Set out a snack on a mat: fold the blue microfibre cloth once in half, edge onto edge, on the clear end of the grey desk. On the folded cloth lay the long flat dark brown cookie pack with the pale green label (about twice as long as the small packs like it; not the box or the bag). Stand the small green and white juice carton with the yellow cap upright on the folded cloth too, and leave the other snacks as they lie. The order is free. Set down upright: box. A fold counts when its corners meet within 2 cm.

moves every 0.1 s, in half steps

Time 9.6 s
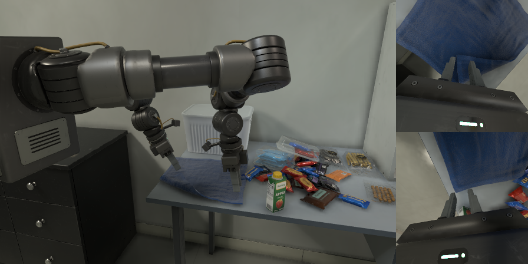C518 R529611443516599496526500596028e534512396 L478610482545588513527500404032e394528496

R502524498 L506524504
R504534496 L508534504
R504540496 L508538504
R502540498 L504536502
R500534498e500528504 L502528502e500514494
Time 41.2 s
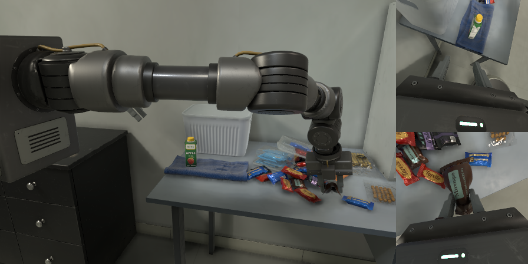C518 R595603426529593524589483459034e534518368 L440574525565575493489500401055e333511530

R492474494507490514500
R496486498
hold
hold
hold
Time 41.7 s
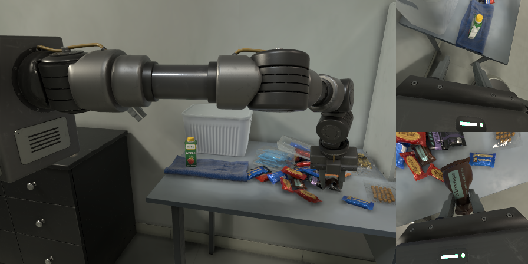C518 R594600425522593528592490462034e534517368 L440574525565575493489500401055e333511530

hold
hold
hold
hold
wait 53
R492498506500494500500
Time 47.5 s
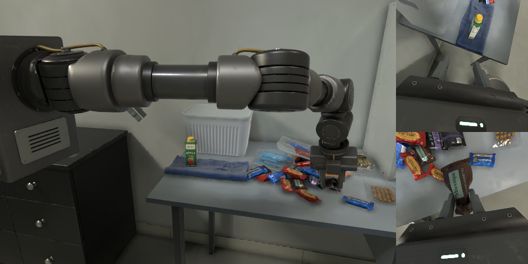C518 R594600425522593528592490462034e534517368 L440574525565575493489500401055e333511530

R485498515500488502500e502490504
R471496527502478502500
R462494538502470504500
R452494544504464504500
R446494549504460506500
